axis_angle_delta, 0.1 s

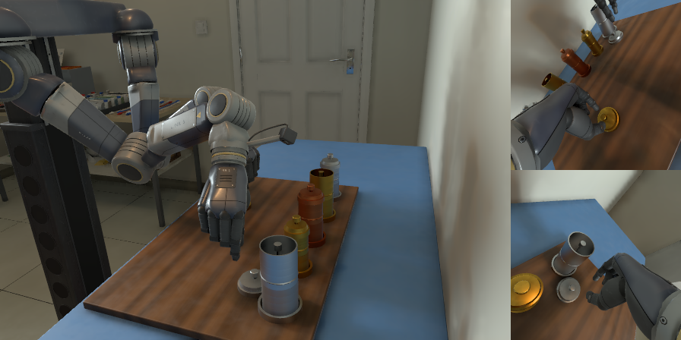R 575 -257 105, -1 0 -100, 25 -97 0, 13, tips 15 27 124, 15 67 126, 6 44 74, -10 40 66, -21 39 59. L 450 44 71, 0 0 -100, -86 51 0, 14, tips 15 -26 125, 15 -67 126, 6 -44 74, -10 -40 66, -21 -39 59. Base. Camera 815 -764 458, -34 87 -36, 94 35 -5

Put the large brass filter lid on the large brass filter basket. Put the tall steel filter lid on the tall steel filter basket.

right position: 1.3 0.9 -1.0; rotation: 0.04 -0.04 -1.00 8.5; gripper: 1.3; thumb: 0.0 0.0 0.0; index: 0.0 -0.1 0.0; middle: 0.0 0.0 0.0; ring: 0.0 0.0 0.0; little: 0.0 0.0 0.0
left position: 0.0 0.0 0.0; rotation: 0.57 0.80 0.18 0.1; gripper: 1.5; thumb: 0.0 0.0 0.0; index: 0.0 0.0 0.0; middle: 0.0 0.0 0.0; ring: 0.0 0.0 0.0; little: 0.0 0.0 0.0
